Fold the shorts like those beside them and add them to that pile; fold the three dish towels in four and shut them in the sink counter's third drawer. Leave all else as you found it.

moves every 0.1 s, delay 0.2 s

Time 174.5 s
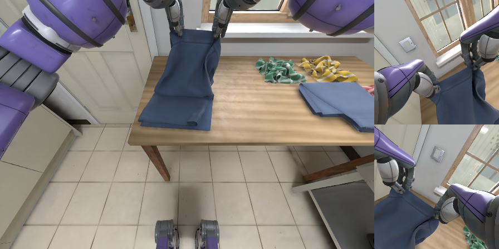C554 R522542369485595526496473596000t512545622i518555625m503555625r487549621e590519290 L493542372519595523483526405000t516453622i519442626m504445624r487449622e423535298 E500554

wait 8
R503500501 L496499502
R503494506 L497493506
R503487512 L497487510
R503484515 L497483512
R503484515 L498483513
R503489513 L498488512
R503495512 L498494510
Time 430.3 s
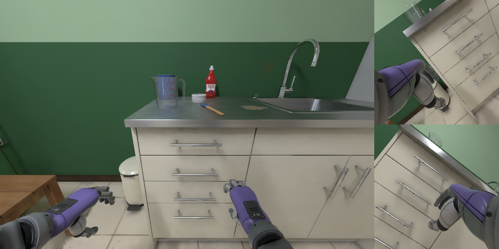C520 R532595325498575567496433574041t515519625i521575625m504575625r487575622e560616218 L439592313507593537482538409052t515486624i521420625m504420625r487419622e377565221 E500520

R485518510505500501500e498501499
R485518510505500501500e497501500
R486517509504501500500e495501501
R485517510504501500500t500502500i500499500r500499500e493501502
R485518510504500500500t500501500m500499500e491501503
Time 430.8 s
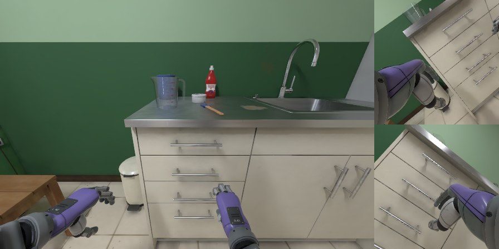C520 R524604331499569573497427569041t515519625i521574625m504575625r487575622e559617218 L439592313507593537482538409052t515486624i521420625m504420625r487419622e377565221 E500520

R486518510504500500500e490501503
R485518510505501500500e489501504
R485517510505501500500e487501504
R486517510504500500500e487501505
R486518510504500501500e488501506
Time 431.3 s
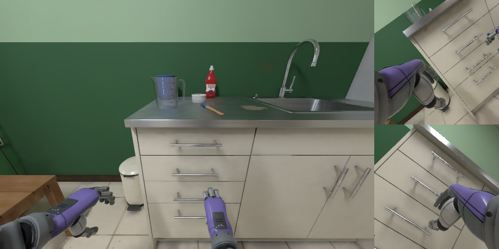C520 R516613337500563578498422563039t515520625i521573625m504574625r487574622e553617220 L439592313507593537482538409052t515486624i521420625m504420625r487419622e377565221 E500520

R485518510504501500500e490500509
R485517510504501500500t500502500r500499500e494499513
R485517510504501500500t500501500e499499517
R487516509504500500500e503498519
R492510505e503498513
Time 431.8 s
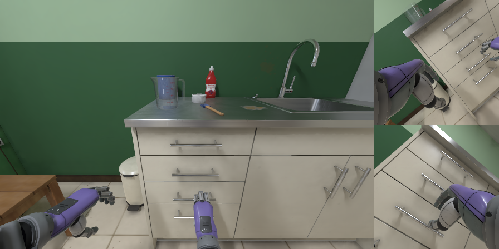C520 R509622342501557582498418557038t515520625i521573625m504574625r487574622e549617226 L439592313507593537482538409052t515486624i521420625m504420625r487419622e377566221 E500520

R497504502
hold
hold
R501504506500500501500t500501500e505499509
R501509512501500501500i500498500m500498500r500499500e509497519
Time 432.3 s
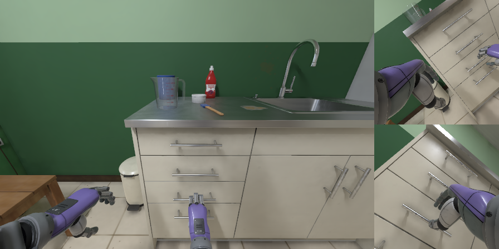C520 R506626344501554584498416554038t515521625i521573625m504574625r487573622e549617229 L439592313507593537482538409052t515486624i521420625m504420625r487419622e377566221 E500520

R502511516t500505499m500499500e506496521
R502511516t500501500m500498500r500498500e501496518
R501511515501500501500t500503500i500499500
R500511514t500499500m499500500
R501508512m500499500
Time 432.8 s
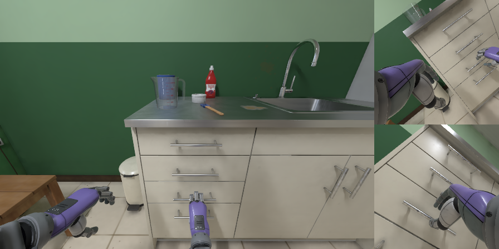C520 R506630351500553585499415553034t515523624i521571625m504572625r488572622e551615238 L439592313507593537482538409052t515486624i521420625m504420625r487419622e377565221 E500520

R500506509m500499500
R500505507
R500504508r500499500
R500505508t500505500i500497500m500499500
R500505507t500501500i500499500
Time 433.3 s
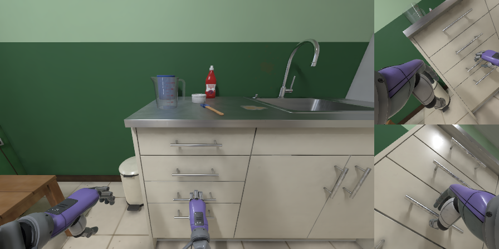C520 R507634357500552585500415552033t515523624i521571625m504571625r488571622e550613244 L439592313507593537482538409052t515486624i521420625m504420625r487419622e377565221 E500520

R500505507t500503500i500498500m500498500
R500504507t500498500i500501500m499500500
R500502505m500501500
Rm500501500
hold
